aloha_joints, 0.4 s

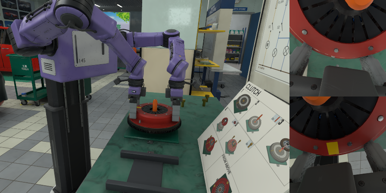R joints 112 1 59 108 -57 -65 84, 341 52 79, -1 -1 -100, 50 -87 0, 94. L joints 98 38 66 101 -65 -82 -65, 499 142 81, 3 0 -100, -50 86 -1, 94. Torso joints 763. Base. Camera 823 -564 401, -54 78 -30, 81 58 4
[1.715, 0.666, 1.149, 1.766, -1.140, -1.433, -1.126, 1.00, 1.951, 0.023, 1.024, 1.890, -0.997, -1.142, 1.461, 1.00, 0.763, 0.000, 0.000, 0.000]

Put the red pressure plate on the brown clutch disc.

[1.706, 0.666, 1.160, 1.769, -1.123, -1.444, -1.123, 0.99, 1.950, 0.027, 1.030, 1.889, -1.019, -1.147, 1.482, 1.00, 0.762, 0.000, 0.000, 0.000]
